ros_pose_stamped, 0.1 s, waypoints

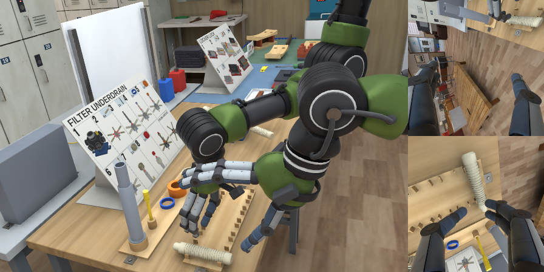R 445 68 73, 25 24 -94, 34 89 31, 32, tips 0 -25 146, 12 24 147, -12 24 147. L 356 225 245, 83 1 -56, -56 0 -83, 126, tips 0 75 145, 12 -74 147, -12 -74 147. Base. Camera 257 630 590, 24 -86 -45, -97 -22 -10
right_pose: {position: {x: 0.4455, y: 0.0682, z: 0.0732}, orientation: {x: 0.191, y: 0.966, z: 0.142, w: 0.100}}
right_gripper: {position: 0.0316}
right_thumb: {thumb_x: 0.0000, thumb_y: -0.0249, thumb_z: 0.1455}
right_index: {index_x: 0.0115, index_y: 0.0241, index_z: 0.1466}
right_middle: {middle_x: -0.0115, middle_y: 0.0235, middle_z: 0.1467}
left_pose: {position: {x: 0.3558, y: 0.2248, z: 0.2455}, orientation: {x: -0.626, y: 0.623, z: -0.330, w: 0.334}}
left_gripper: {position: 0.1261}
left_thumb: {thumb_x: 0.0000, thumb_y: 0.0752, thumb_z: 0.1454}
left_index: {index_x: 0.0115, index_y: -0.0740, index_z: 0.1466}
left_middle: {middle_x: -0.0115, middle_y: -0.0740, middle_z: 0.1466}
base: {forward: 0.0000, left: 0.0000, turn_left: 0.000}

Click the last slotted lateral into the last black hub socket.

right_pose: {position: {x: 0.4366, y: 0.0931, z: 0.0711}, orientation: {x: 0.107, y: 0.987, z: 0.096, w: 0.070}}
right_gripper: {position: 0.0312}
right_index: {index_x: 0.0115, index_y: 0.0232, index_z: 0.1466}
right_middle: {middle_x: -0.0115, middle_y: 0.0236, middle_z: 0.1467}
left_pose: {position: {x: 0.3559, y: 0.2250, z: 0.2454}, orientation: {x: -0.624, y: 0.626, z: -0.326, w: 0.334}}
left_index: {index_x: 0.0115, index_y: -0.0741, index_z: 0.1465}
left_middle: {middle_x: -0.0115, middle_y: -0.0741, middle_z: 0.1465}
base: {forward: 0.0000, left: -0.0001, turn_left: 0.000}
